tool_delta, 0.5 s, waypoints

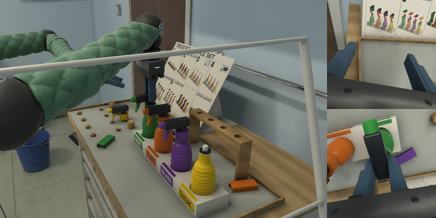R -43 318 880, 0 100 -1, -43 1 90, 21. L -190 386 1252, 89 40 21, 24 -1 -97, 78. Base. Camera 498, 0 38 93, 100 0 0

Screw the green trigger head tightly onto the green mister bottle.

R500498500500500500523
